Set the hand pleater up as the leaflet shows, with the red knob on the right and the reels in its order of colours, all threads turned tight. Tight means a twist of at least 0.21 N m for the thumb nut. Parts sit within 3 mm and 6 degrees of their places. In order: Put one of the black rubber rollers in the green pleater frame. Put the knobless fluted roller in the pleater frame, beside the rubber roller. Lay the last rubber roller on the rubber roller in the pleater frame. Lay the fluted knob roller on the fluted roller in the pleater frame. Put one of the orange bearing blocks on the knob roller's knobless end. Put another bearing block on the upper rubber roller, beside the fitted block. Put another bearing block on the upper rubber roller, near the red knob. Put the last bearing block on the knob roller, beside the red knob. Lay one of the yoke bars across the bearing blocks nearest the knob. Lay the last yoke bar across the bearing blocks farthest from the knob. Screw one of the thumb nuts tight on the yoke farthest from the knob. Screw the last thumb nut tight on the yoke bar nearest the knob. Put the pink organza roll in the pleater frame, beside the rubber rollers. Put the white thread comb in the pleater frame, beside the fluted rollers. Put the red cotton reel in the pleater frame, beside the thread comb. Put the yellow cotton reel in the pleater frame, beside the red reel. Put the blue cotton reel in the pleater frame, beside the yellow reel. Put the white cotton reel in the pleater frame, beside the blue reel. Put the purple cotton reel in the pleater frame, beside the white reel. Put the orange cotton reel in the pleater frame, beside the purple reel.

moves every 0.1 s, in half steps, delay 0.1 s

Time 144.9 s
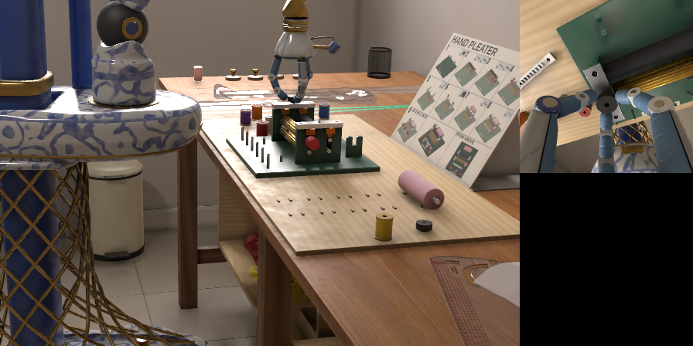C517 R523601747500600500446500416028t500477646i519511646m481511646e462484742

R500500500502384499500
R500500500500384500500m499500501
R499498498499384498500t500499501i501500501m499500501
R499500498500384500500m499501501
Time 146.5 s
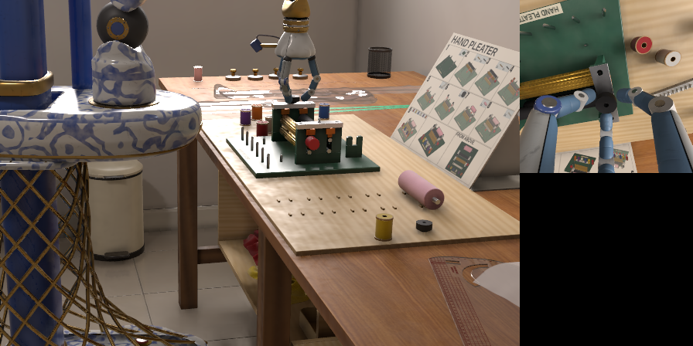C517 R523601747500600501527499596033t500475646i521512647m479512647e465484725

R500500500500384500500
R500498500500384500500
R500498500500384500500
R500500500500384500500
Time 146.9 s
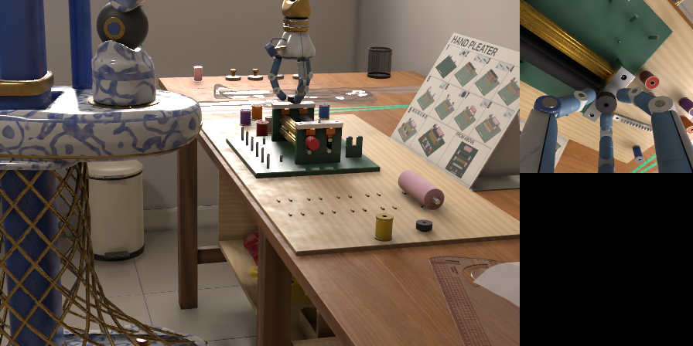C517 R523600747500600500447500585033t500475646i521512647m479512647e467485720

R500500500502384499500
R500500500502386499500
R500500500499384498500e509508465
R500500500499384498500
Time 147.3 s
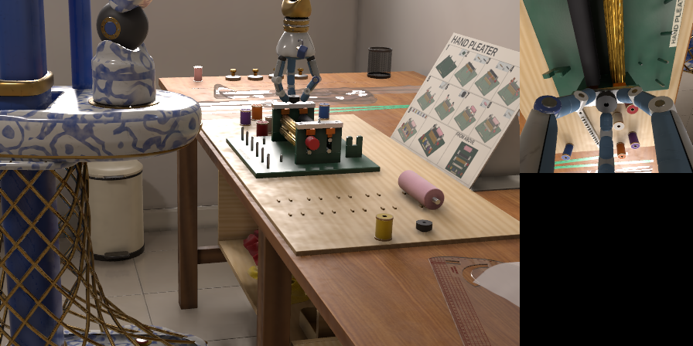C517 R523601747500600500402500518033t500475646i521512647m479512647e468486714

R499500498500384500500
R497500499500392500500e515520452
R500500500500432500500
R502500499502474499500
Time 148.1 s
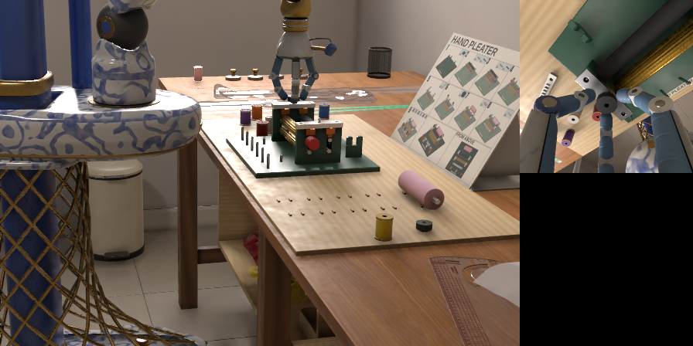C517 R523601747501600500414501448032t500476646i521512647m479512647e471490705

R500500500500504500500i496498500m504497500
R499500498500512500500t500505500i495498500m504497500e504504492
R500500500500548500500t500499500i500500499m505497500
R500500500500588500500t500504498i494497497m505497497
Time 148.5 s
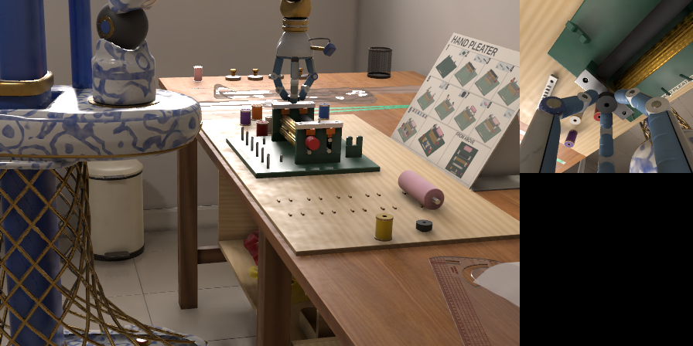C517 R523601747501600500408501461025t500479647i518510647m483510647e471490704

R500500500500610500500t500510495i487493493m512492493
R500498500500616500500t500516493i479489489m518488488e486482545
R500498500501616502500t500516493i479489488m519487488
R500498500500616500500i480490489
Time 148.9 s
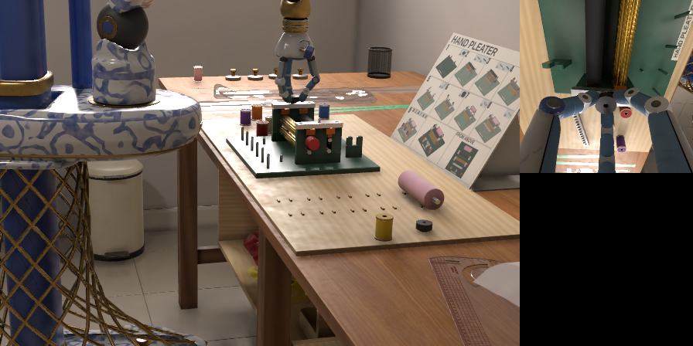C517 R523601747501600500405500531022t500481646i517509646m485510646e469487711

R500498500500614500500
R500498500500616500500
R500498500500616500500
R500496500501614502500
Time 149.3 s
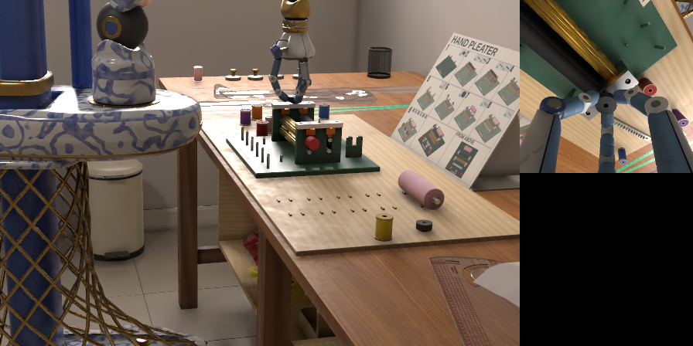C517 R523601747501600501458500591022t500481646i517508646m485510646e467485717

R500496500501616502500
R500498500500616500500
R500498500498616501500
R500496500500616500500
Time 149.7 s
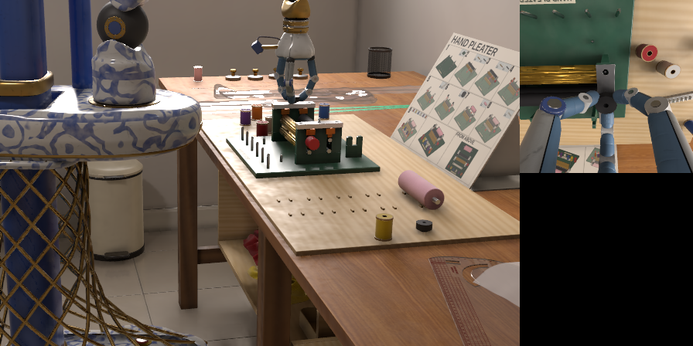C517 R523601747500600500548499588022t500481646i517508646m485510646e466484724

R500496500500616500500
R500496500500614500500i479491489m518487489
R500498500501614502500
R498496501500616500500
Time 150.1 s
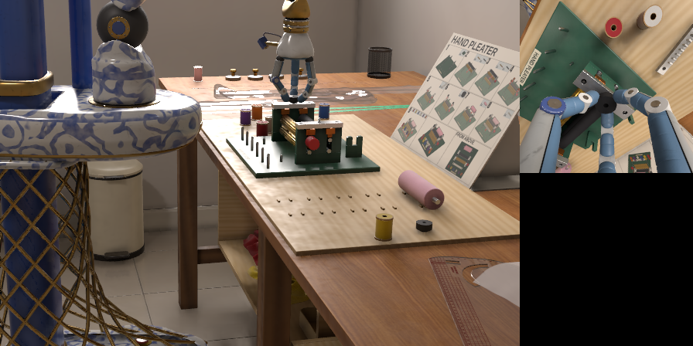C517 R523601747500600500594500534022t500481646i517509646m485510646e465484727

R497496499500616500500
R497498499500616500500
R500498500500616500500
R500496500500616500500
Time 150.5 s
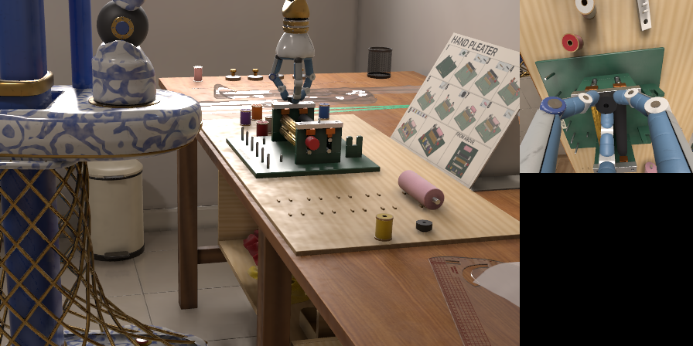C517 R523601747500600501583500444022t500481646i517509646m484510646e464483732

R498496501500614500500
R498496501500616500500
R498496501500616500500
R498496501500614500500
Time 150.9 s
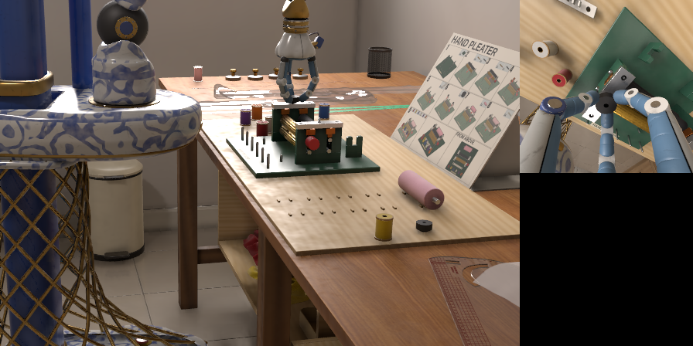C517 R523601747501600501515501401022t500481646i517509646m484511646e463483736

R498496501500616500500
R498496501500616500500
R498496501501616502500
R498496501501614502500
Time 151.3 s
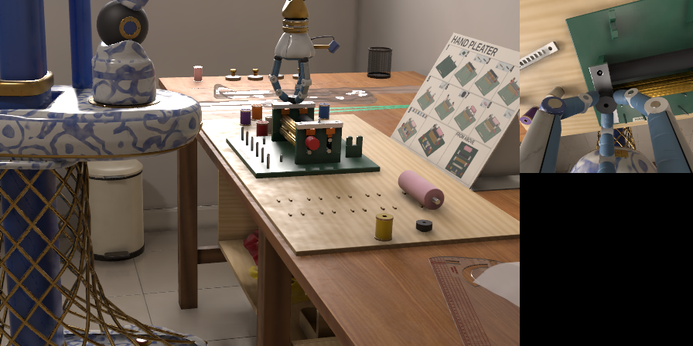C517 R523601747501600501446501416022t500481646i517509646m485511646e462483739

R500496500498616501500
R498496501498608501500
R501496502500570500500
hold
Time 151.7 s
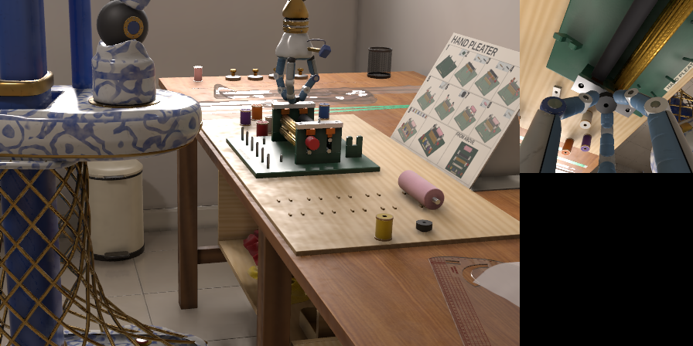C517 R523601747500600500402500481022t500481646i517509646m485510646e461484745

R500496500500504500500
hold
Rt500511495i484493492m514490492
R501496502500498500500t500504499i494497498m505496498
Rt500499500i501500500m499500500e496502508
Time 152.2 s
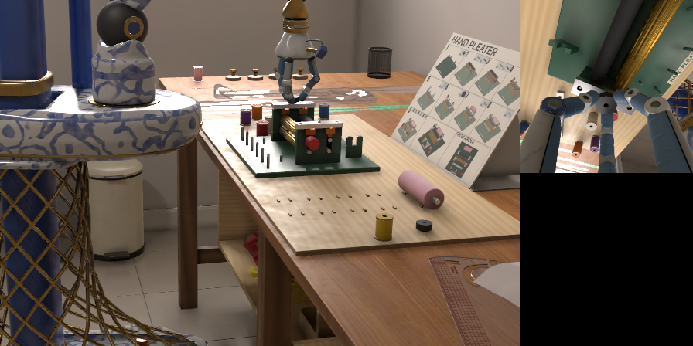C517 R523601747500600500401500483022t500481646i517509646m484511647e462484745

R500498500500496500500t500499500i501501500m499501500
R498498501500488500500t500498499i501501499m499501499
R500498500500452500500t500498499i501501499m498501499
R500500500500412500500t500497500i502501500m498501500
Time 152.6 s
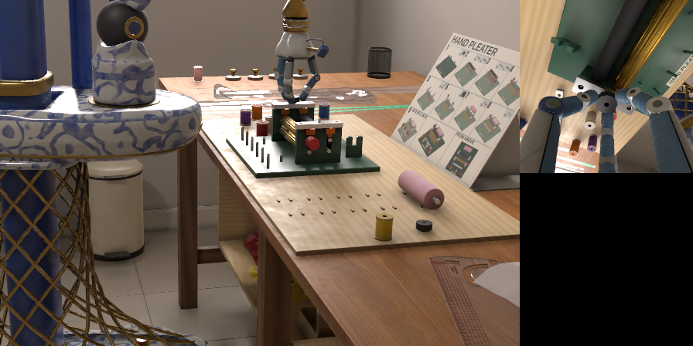C517 R523600747500600500405500469027t500478646i519511646m483512646e461484745

R500500500500388500500i502501500m498501500
R500500500500384500500m497501500
R500498500502386499500m498500500
R500498500502386499500m498500500
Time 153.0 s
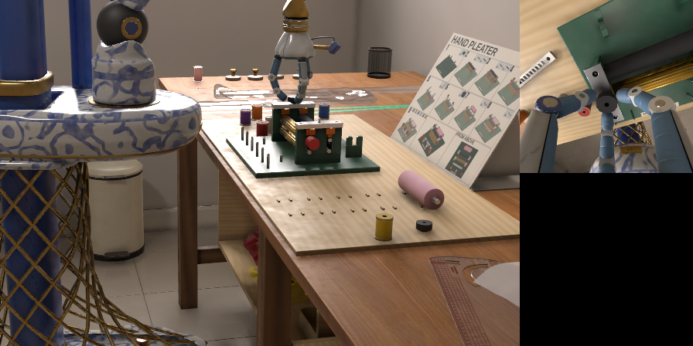C517 R523601747500600500448500415032t500476646i521512646m480513646e462484742

R499500498501384497500t500499500
R499500498499384498500
R500500500500384500500
R500500500500384500500
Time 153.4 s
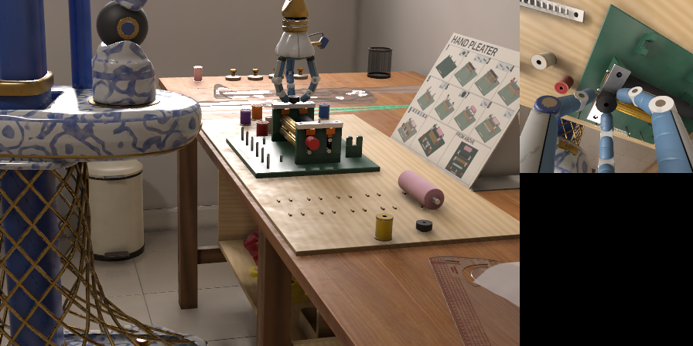C517 R523601747501600500528500404033t500475646i521512646m479513646e462483737

R500500500500386500500
R500498500500386500500
R500498500500384500500
R500500500500384500500
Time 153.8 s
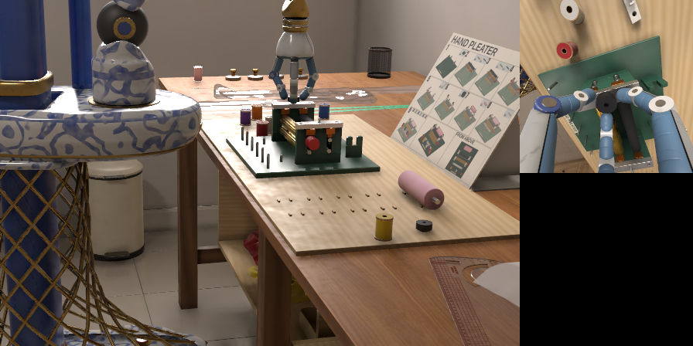C517 R523600747501600500594499465033t500475646i521512646m479513646e463483733

R500500500500384500500
R500500500500386500500
R499500498500386500500
R499500498500384500500
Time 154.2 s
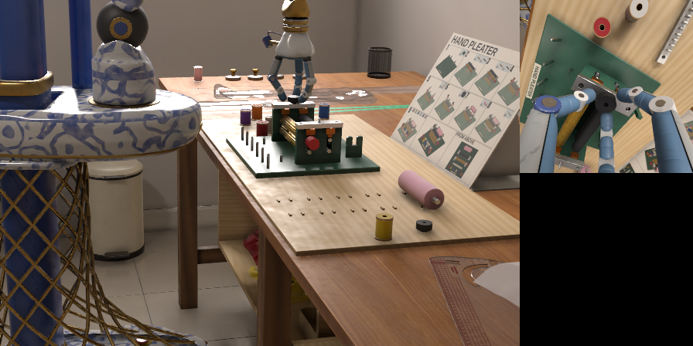C517 R523601747501600500589499545033t500475646i521512646m479513646e464483729

R500500500500384500500
R500500500500384500500
R500500500500384500500
R500500500500386500500
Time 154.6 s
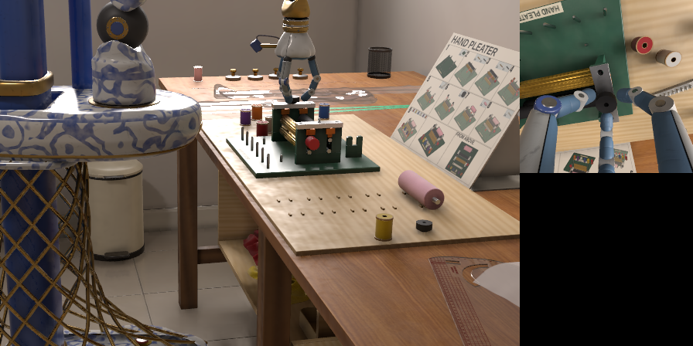C517 R523601747500600501537499593033t500475646i521512646m479513646e465484726

R500498500500386500500
R500498500500386500500
R500500500500384500500
R500500500500384500500
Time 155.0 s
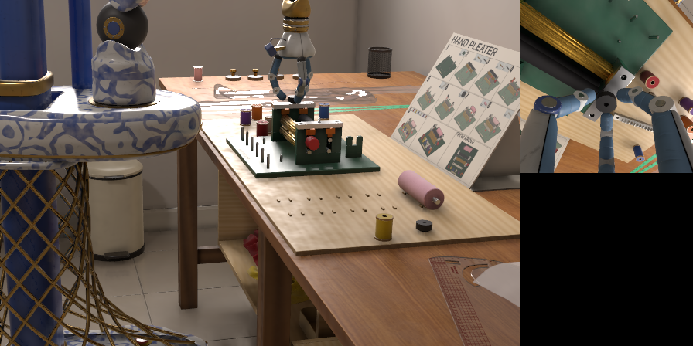C517 R523601747500600500447500585033t500475646i521512646m479513646e467485720

R500500500500384500500
R500500500500386500500
R500500500500386500500
R500500500502384499500
